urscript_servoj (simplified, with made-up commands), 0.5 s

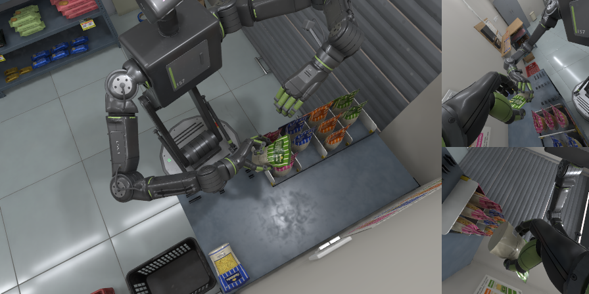R joints 53 36 -47 105 108 -53 -120, 481 12 237, 62 70 -35, -75 66 -1, 61, tips 15 9 124, 24 85 125, 6 85 125, -10 41 65, -21 39 59. L joints 117 46 -90 90 141 -76 -46, 430 115 395, 1 -16 -99, 7 99 -15, 45, tips 15 -17 125, 21 -77 125, 4 -77 125, -13 -78 122, -28 -80 109. Torso joints 465. Base. Camera 686 -301 1170, -32 21 -92, 64 77 -4
right: servoj([0.9214, 0.6256, -0.8240, 1.8259, 1.8863, -0.9279, -2.0921])
right: rq_move(94)
right: set_thumb([0.015, 0.009, 0.124])
right: set_index([0.024, 0.085, 0.125])
right: set_middle([0.006, 0.085, 0.125])
right: set_ring([-0.010, 0.041, 0.065])
right: set_little([-0.021, 0.039, 0.059])
left: servoj([2.0379, 0.8079, -1.5656, 1.5685, 2.4671, -1.3279, -0.8028])
left: rq_move(135)
left: set_thumb([0.015, -0.017, 0.125])
left: set_index([0.021, -0.077, 0.125])
left: set_middle([0.004, -0.077, 0.125])
left: set_ring([-0.013, -0.078, 0.122])
left: set_little([-0.028, -0.080, 0.109])
set_torso([0.465])
set_base([0.000, 0.000, 0.0000])

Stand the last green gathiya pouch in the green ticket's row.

right: servoj([0.8300, 0.3760, -0.7269, 1.7115, 2.1695, -1.1071, -2.6117])
right: rq_move(100)
right: set_thumb([0.015, 0.011, 0.124])
right: set_middle([0.006, 0.084, 0.125])
right: set_ring([-0.010, 0.041, 0.064])
left: servoj([1.9968, 0.7575, -1.4959, 1.4751, 2.5580, -1.4897, -0.9591])
left: rq_move(134)
left: set_index([0.020, -0.077, 0.125])
set_base([0.000, 0.000, 0.0002])
